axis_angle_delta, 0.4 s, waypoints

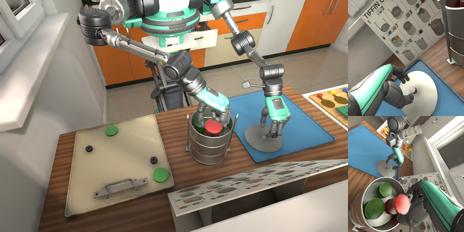R 653 -87 192, 19 -6 -98, 44 90 3, 34, tips 15 12 124, 15 80 125, 6 43 71, -10 40 64, -21 40 58. L 660 158 60, 1 0 -100, -98 18 -1, 35, tips 15 -22 124, 23 -72 125, 7 -72 126, -10 -40 66, -21 -39 59. Base. Camera 987 -325 624, -68 22 -70, 35 94 -5

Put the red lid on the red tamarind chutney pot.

right position: 0.1 -0.1 -1.8; rotation: -0.97 0.25 0.01 0.7; gripper: 3.2; thumb: 0.0 0.2 0.0; index: 0.0 -0.2 0.0; middle: 0.0 0.0 0.1; ring: 0.0 0.0 0.0; little: 0.0 0.0 0.0
left position: 0.0 0.0 0.0; gripper: 3.5; thumb: 0.0 0.0 0.0; index: 0.0 0.0 0.0; middle: 0.0 0.0 0.0; ring: 0.0 0.0 0.0; little: 0.0 0.0 0.0
base: 0.0 0.0 0.0
